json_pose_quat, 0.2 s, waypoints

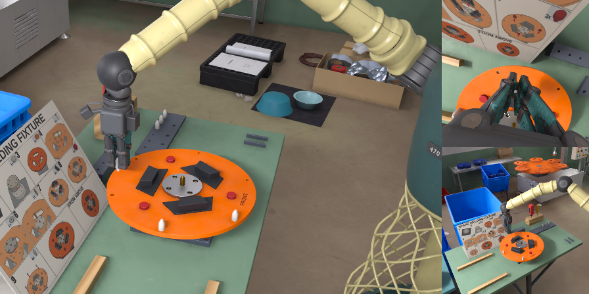R 928 -306 161, -1 0 -100, -65 -76 0, 7. Base. Camera 1308 813 911, -44 -74 -51, -88 46 9
{"arm": {"position": [0.928, -0.306, 0.161], "rotation": [0.000, -0.939, 0.343, 0.003], "gripper": 0.007}, "base": [0.000, 0.000, 0.000]}

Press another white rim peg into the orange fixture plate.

{"arm": {"position": [0.949, -0.278, 0.149], "rotation": [0.003, -0.939, 0.343, -0.001], "gripper": 0.000}}
